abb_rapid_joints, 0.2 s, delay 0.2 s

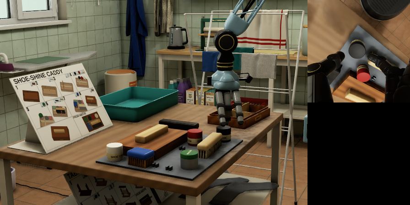R joints 34 23 41 132 -29 33 -97, 521 23 962, 0 0 -100, -60 80 0, 59, tips 0 -48 176, 30 125 157, 0 34 178, -30 121 160. Torso joints 517. Base. Camera -200 1604 1408, 53 -82 -22, -84 -54 -2
MoveAbsJ [33.5,23.0,41.4,132.4,-28.6,32.9,-96.6], vmax, fine, tool0;
g_MoveTo 58.6;
Set_thumb [0.0,-48.4,175.8];
Set_index [30.3,124.6,157.0];
Set_middle [0.0,33.6,177.9];
Set_ring [-30.3,120.8,160.5];
Set_torso [517.4];
Set_base [0.0,0.0,0.0];

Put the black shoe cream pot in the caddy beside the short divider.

MoveAbsJ [33.6,23.1,41.4,132.4,-28.7,32.9,-96.6], vmax, fine, tool0;
g_MoveTo 38.9;
Set_thumb [0.0,-35.3,174.4];
Set_index [30.3,122.2,158.8];
Set_middle [0.0,19.9,174.9];
Set_ring [-30.3,123.2,158.2];
Set_base [-0.1,0.0,0.0];
